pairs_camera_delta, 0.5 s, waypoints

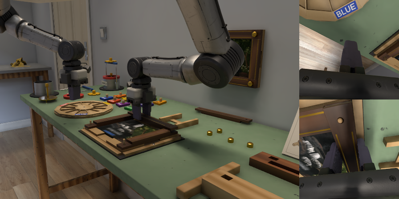R -29 56 974, 1 97 24, 79 -15 59, 31. L -286 -12 1021, 1 97 23, 88 11 -47, 0. Base. Camera 325, 0 -97 -23

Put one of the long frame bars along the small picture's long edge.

R: position x=+1 y=+7 z=+2 grip=+17 | L: position x=+0 y=+0 z=+0 | base forward=+0 left=+0 turn_left=+0.0
